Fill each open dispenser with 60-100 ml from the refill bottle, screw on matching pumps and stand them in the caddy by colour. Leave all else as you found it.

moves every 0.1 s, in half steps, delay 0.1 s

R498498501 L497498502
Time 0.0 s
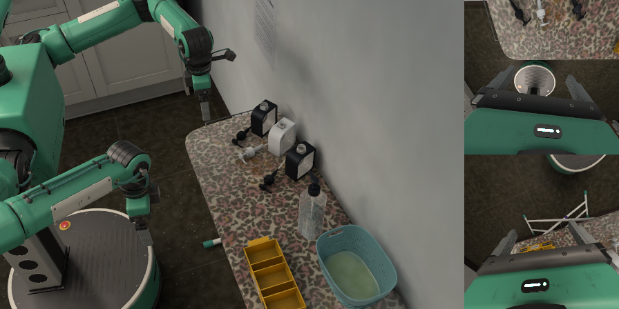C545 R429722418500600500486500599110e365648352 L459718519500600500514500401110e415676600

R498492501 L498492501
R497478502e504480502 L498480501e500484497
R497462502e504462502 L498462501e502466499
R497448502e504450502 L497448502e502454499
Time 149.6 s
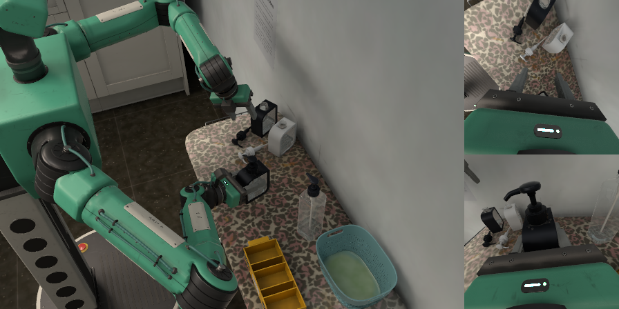C545 R498754471584521551552500414050e462703358 L488734520535591520593467487058e430681593

R501494394500516500500e439466428 L491556512468404457500e494582502
R501494394500514500500e436464435 L490558510464408455500
R500494393500514500500 L490560510460410453500
R500492393500516500500 L490560510458412451500e483578498
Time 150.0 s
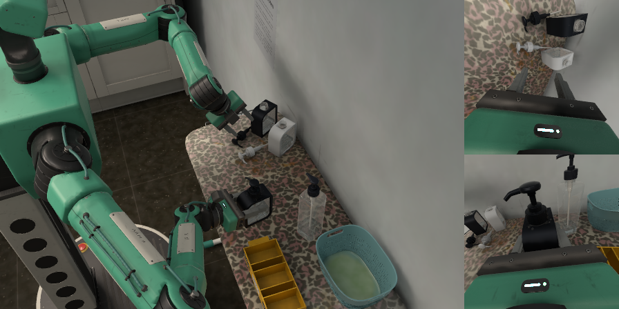C545 R498753448588521542543500409050e448695343 L486746522547584527564446555058e427699594

R499494396500516500500 L490558510456414451500e494534495
R499496398500516500500 L490554510453418448500e502504493
R500496410499514498500 L492546509449420446500e508490491
R499494436499510498500 L489542508446424445500e513484488
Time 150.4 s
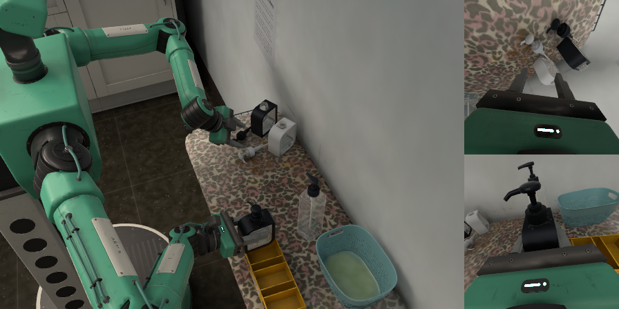C545 R498752428592521533533500406050e437689335 L485757524557575533507455589058e427703593

R500494463 L490532510450434450500e518474484
R499496486 L492522509461452462500e516474485
L495512504475470476500e514480485
L497504502487486490500e507488492
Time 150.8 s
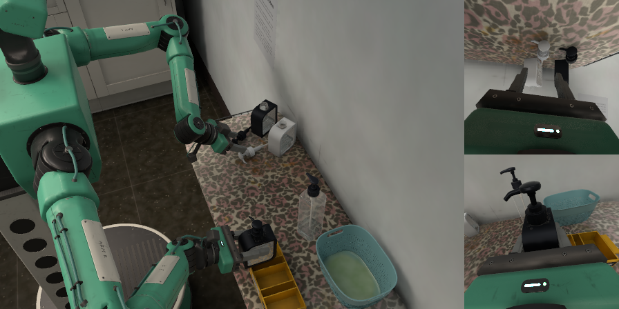C545 R499752418594521529529499404050e430685331 L483764525566564538453496588058e430698590

hold
hold
hold
hold
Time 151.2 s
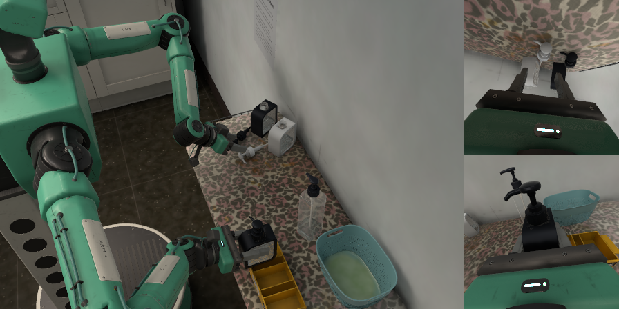C545 R499752418594521529529499404050e430685331 L483765526567564539449501586058e431697590

hold
R497496502
hold
hold
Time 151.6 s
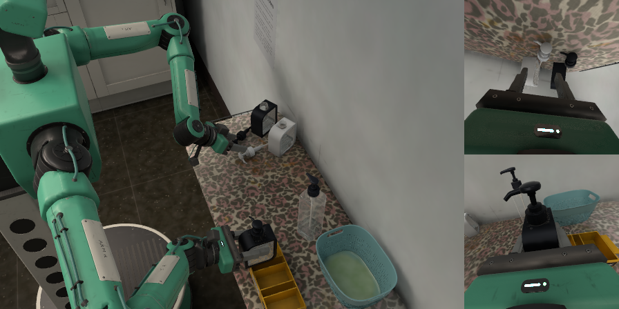C545 R499752418594521529529499404050e430685331 L483765526566564539449501586058e431697590

R497498502
hold
hold
hold
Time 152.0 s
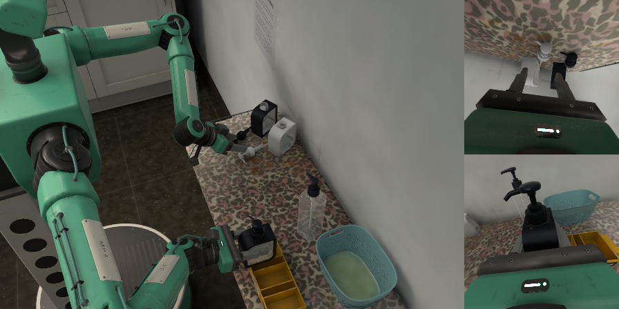C545 R499752419594521529529499404050e430685331 L483765526566564539449500586058e431697590

hold
hold
hold
hold
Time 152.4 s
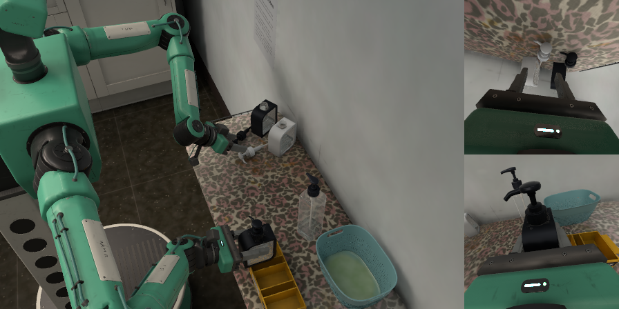C545 R499752419594521529529499404050e430685331 L483765526566564539449500586058e431697590

hold
hold
hold
hold
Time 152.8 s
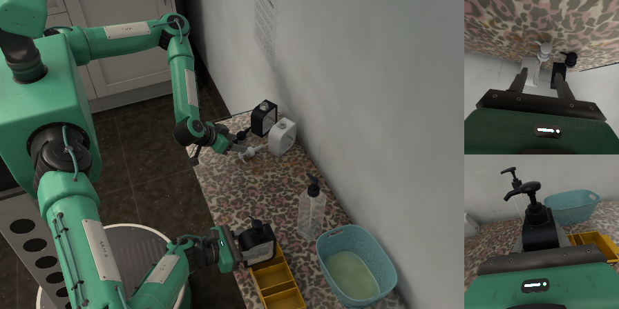C545 R499752419594521529529499404050e430685331 L483765526566564539449500586058e431697590

hold
hold
hold
hold
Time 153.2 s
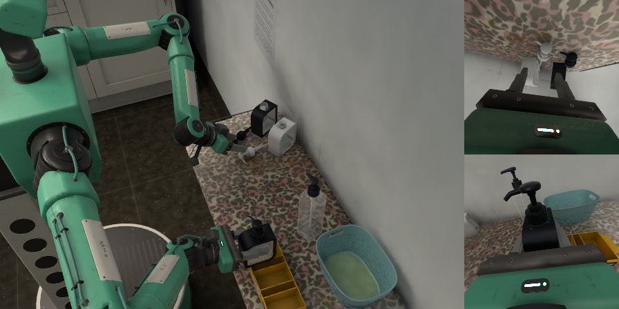C545 R499752419594521529529499404050e430685331 L483765526566564539449500586058e431697590

hold
hold
hold
hold
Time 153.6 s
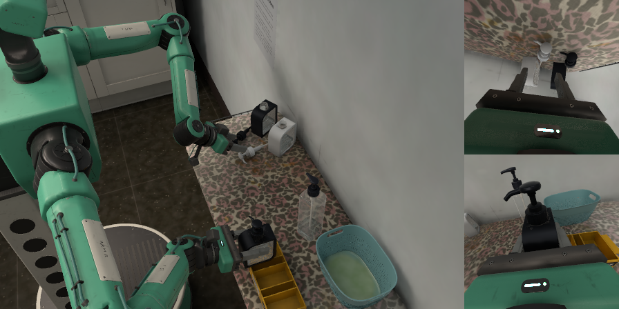C545 R499752419594521529529499404050e430685331 L483765526566564539449500586058e431697590

hold
hold
hold
hold
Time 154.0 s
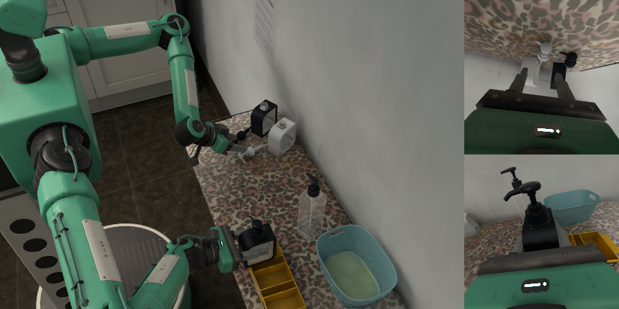C545 R499752419594521529529499404050e430685331 L483765526566564539449500586058e431697590

hold
hold
hold
hold
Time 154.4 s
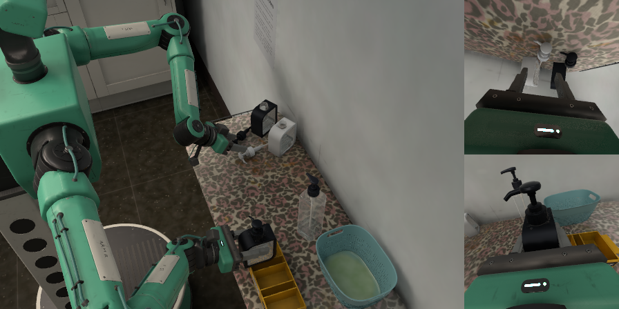C545 R499752419594521529529499404050e430685331 L483765526566564539449500586058e431697590

hold
hold
hold
hold
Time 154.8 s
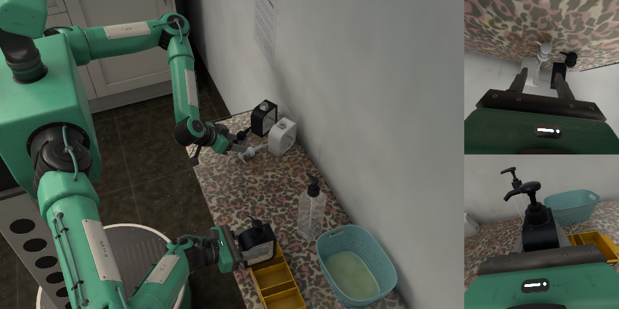C545 R499752419594521529529499404050e430685331 L483765526566564539449500586058e431697590

hold
hold
hold
hold
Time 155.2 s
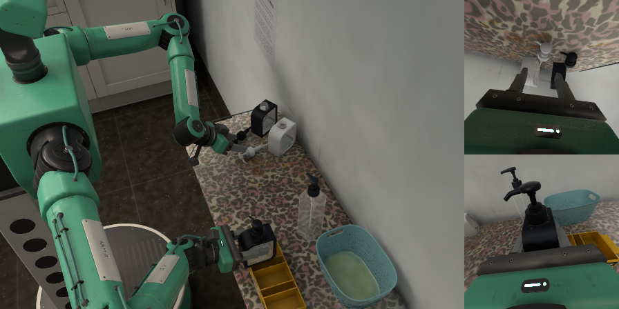C545 R499752419594521529529499404050e430685331 L483765526566564539449500586058e431697590

hold
hold
hold
hold
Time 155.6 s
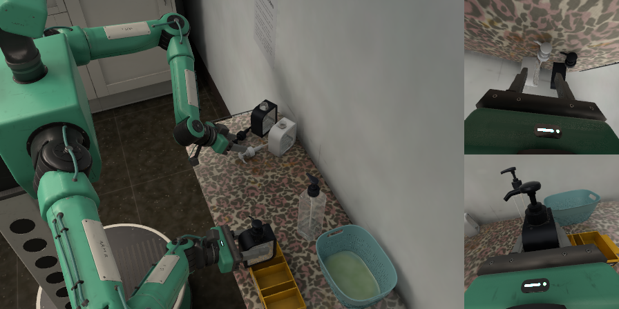C545 R499752419594521529529499404050e430685331 L483765526566564539449500586058e431697590

hold
hold
hold
hold
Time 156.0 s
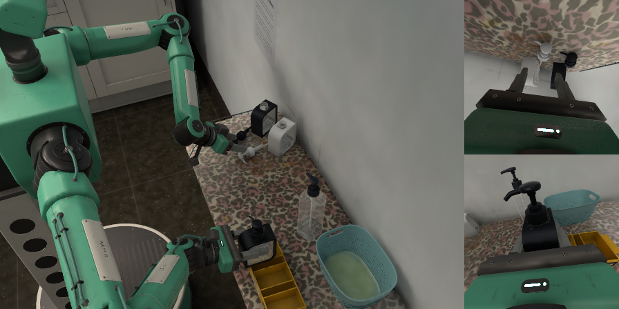C545 R499752419594521529529499404050e430685331 L483765526566564539449500586058e431697590

hold
hold
hold
hold
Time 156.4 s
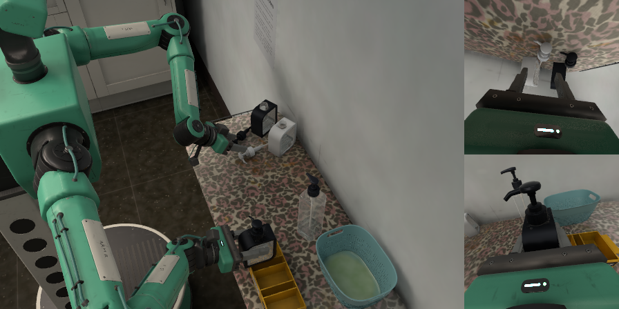C545 R499752419594521529529499404050e430685331 L483765526566564539449500586058e431697590

hold
hold
hold
hold
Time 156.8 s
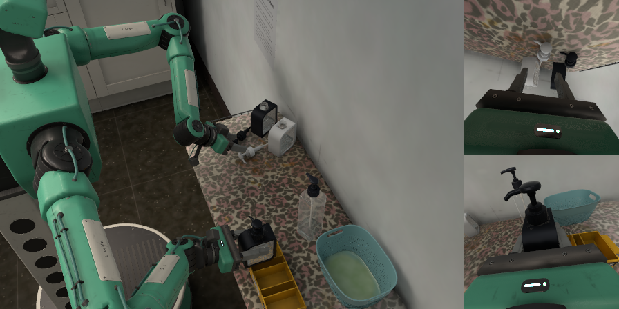C545 R499752419594521529529499404050e430685331 L483765526566564539449500586058e431697590

hold
hold
hold
hold
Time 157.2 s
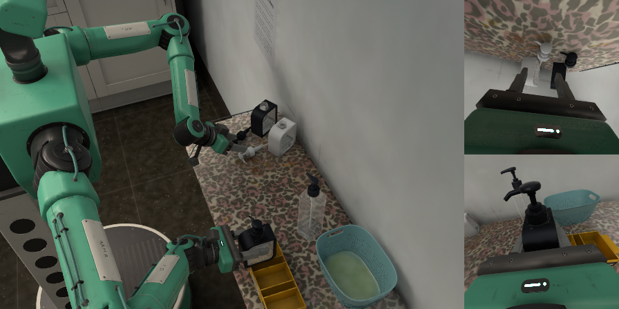C545 R499752419594521529529499404050e430685331 L483765526566564539449500586058e431697590

hold
hold
hold
hold
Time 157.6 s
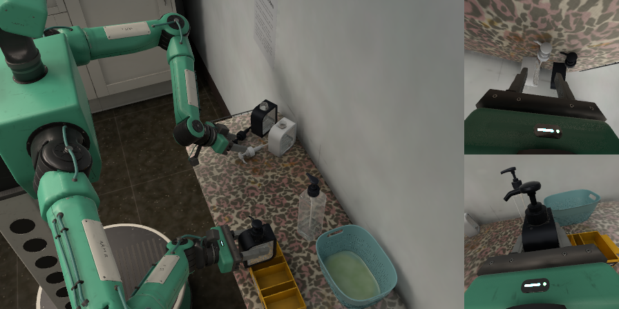C545 R499752419594521529529499404050e430685331 L483765526566564539449500586058e431697590

hold
hold
hold
hold
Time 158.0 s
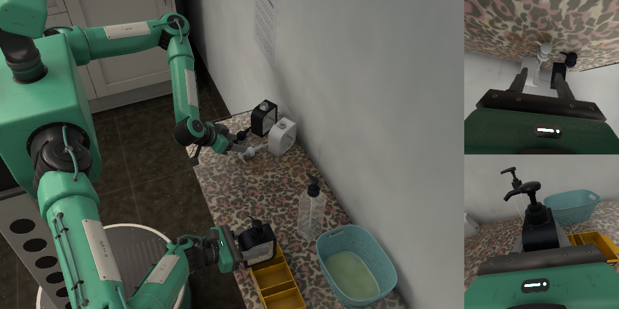C545 R499752419594521529529499404050e430685331 L483765526566564539449500586058e431697590

hold
hold
hold
hold
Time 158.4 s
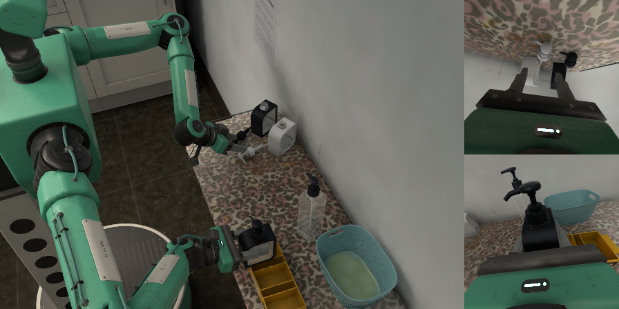C545 R499752419594521529529499404050e430685331 L483765526566564539449500586058e431697590

hold
hold
hold
hold
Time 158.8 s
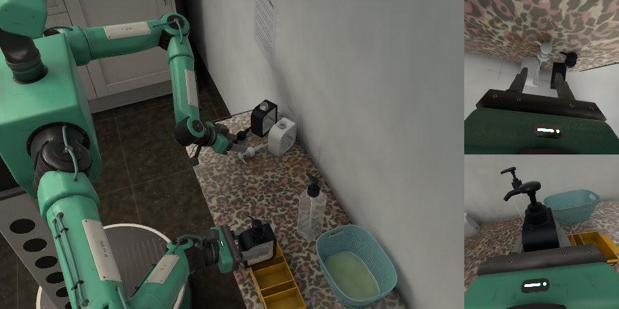C545 R499752419594521529529499404050e430685331 L483765526566564539449500586058e431697590

hold
hold
hold
hold
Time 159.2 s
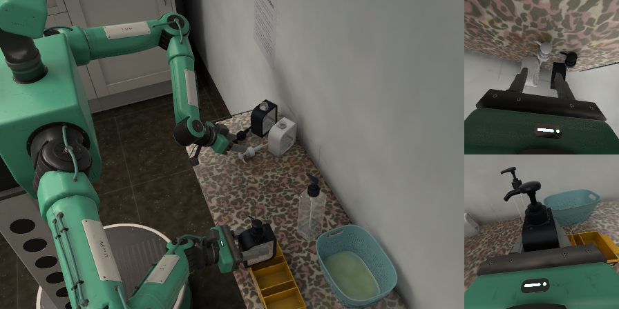C545 R499752419594521529529499404050e430685331 L483765526566564539449500586058e431697590

hold
hold
hold
hold
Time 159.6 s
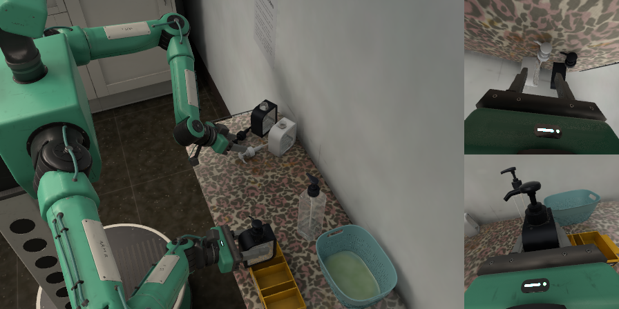C545 R499752419594521529529499404050e430685331 L483765526566564539449500586058e431697590

hold
hold
hold
hold
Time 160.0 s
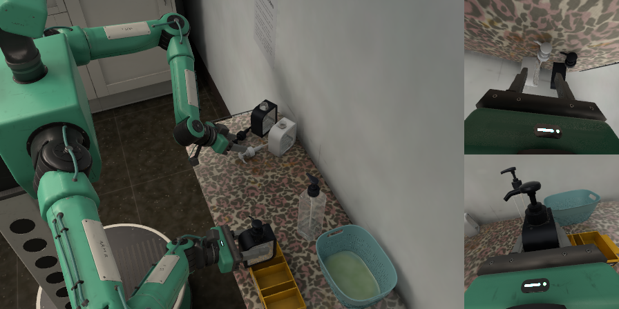C545 R499752419594521529529499404050e430685331 L483765526566564539449500586058e431697590

hold
hold
hold
hold
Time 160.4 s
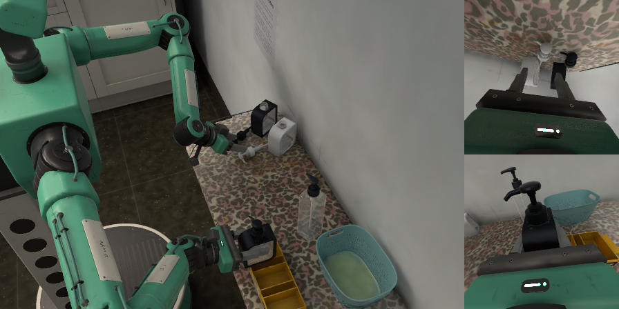C545 R499752419594521529529499404050e430685331 L483765526566564539449500586058e431697590

hold
hold
hold
hold
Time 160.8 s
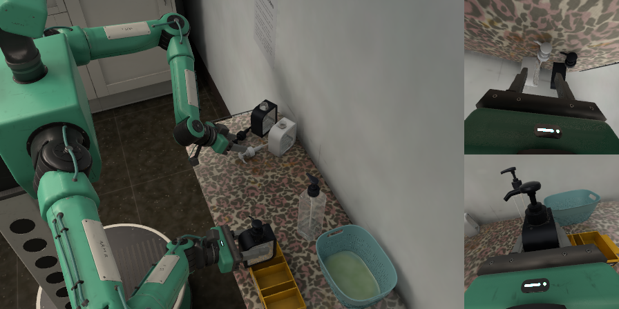C545 R499752419594521529529499404050e430685331 L483765526566564539449500586058e431697590

R505498486499502498500 L502508503
R515500466496502498500 L509520508
R528502437490500497500 L518538514
R538504414488500497500 L524552519501502502500
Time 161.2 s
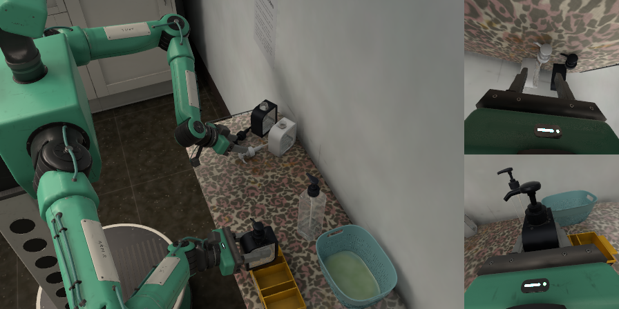C545 R500752415594521528529498404050e429684330 L484767526566564539449501586058e430698589

R544506402486502495500 L526552521
R542506403486502495500 L523544518
R532502426488502497500 L520530513e501510494
R518502451 L514522509499500498460
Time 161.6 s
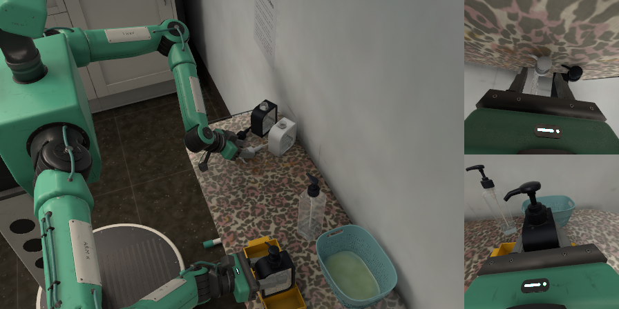C545 R510753394595520525528487405050e418678326 L490778530566564539450499587058e429704589

R508504477496500498500 L508510507499500498460
R501510494 L501502504500500500460
R500514503 L498498501500500500490
R500512503 L497498500500500500490
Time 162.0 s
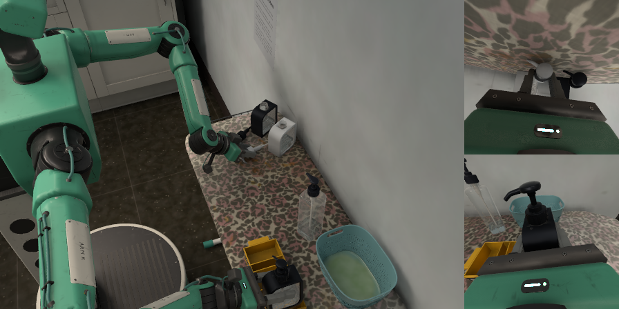C545 R512755389595520525528484405050e418678326 L492781532566564538450500587031e429704589

R496506505 L497498500500500500490
R493502508501500502500
R495502504508500504500
R498506497514500505500
